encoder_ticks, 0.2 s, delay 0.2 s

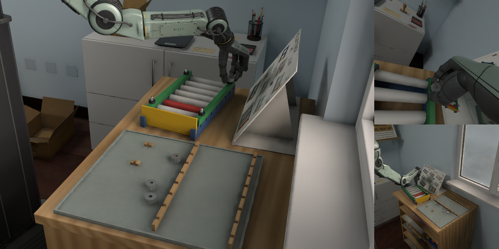R joints -42 40 53 23 -63 -40, 558 549 86, 0 0 -100, 23 97 0, 27, tips 20 30 149, 31 77 150, 8 77 150, -13 48 79. Torso joints 758. Base. Camera 1153 -719 668, -45 74 -49, 84 54 4
1568,2503,2651,2305,1331,1596,27,20,30,149,31,77,150,8,77,150,-13,48,79,758,0,0,2048

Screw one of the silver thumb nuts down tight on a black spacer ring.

1571,2506,2645,2306,1331,1594,7,21,54,142,29,66,146,8,67,145,-13,48,76,758,0,0,2048
